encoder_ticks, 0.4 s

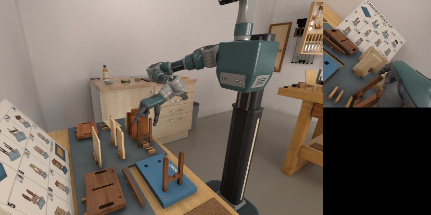R joints 63 50 -87 131 11 -85 82, 499 -100 118, 31 -8 -95, 95 2 31, 61, tips 15 -5 124, 15 99 125, 6 43 74, -10 40 66, -22 39 59. Torso joints 683. Base. Camera 788 511 418, -49 -81 -32, -86 52 2
2768,2613,1063,3539,2169,1079,2985,61,15,-5,124,15,99,125,6,43,74,-10,40,66,-22,39,59,683,0,0,2048

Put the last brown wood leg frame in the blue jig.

2767,2613,1063,3539,2169,1079,2986,49,16,3,124,15,88,125,6,44,73,-10,40,66,-21,39,59,683,0,0,2048
